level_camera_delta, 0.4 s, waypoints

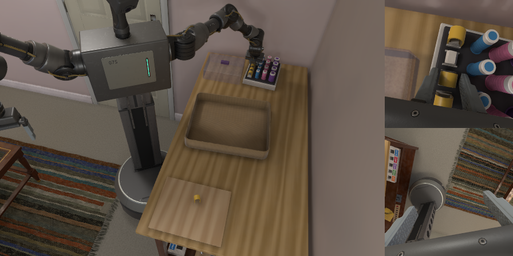R -589 722 576, 0 100 0, -96 0 -29, 110. L 420 1118 1563, 17 87 47, 94 0 -35, 36. Base. Camera 1194, 0 75 66, 100 -1 0

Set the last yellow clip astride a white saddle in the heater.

R500500500 L501455489500503499500 B500500500
